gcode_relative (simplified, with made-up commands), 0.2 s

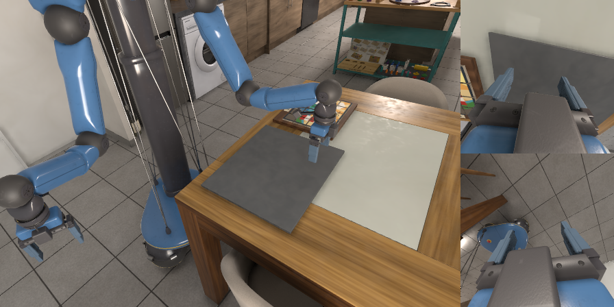R 446 -458 808, 0 0 -100, 0 -100 0, 94. L 546 385 824, 0 0 -100, 40 -92 0, 94. Base. Camera 1068 -208 1452, -69 33 -64, 49 87 -8

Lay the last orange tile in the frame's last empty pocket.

T2 G91 G1 X20.2 Y-32.7 Z-0.5
